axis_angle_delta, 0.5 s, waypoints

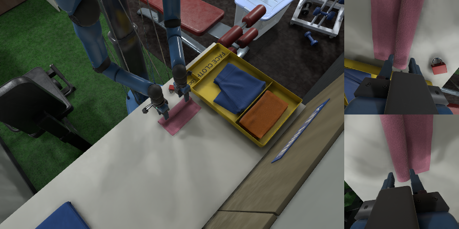R 355 -148 62, 18 -1 -98, 98 -1 18, 44. L 357 21 60, 18 -3 -98, -98 0 -18, 44. Base. Camera 783 -437 1206, -31 26 -91, 70 71 -4

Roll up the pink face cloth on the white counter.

right position: 0.0 0.6 -4.0; rotation: 0.99 0.15 -0.06 0.3
left position: -0.2 0.0 -3.7; rotation: -0.91 0.41 -0.08 0.3
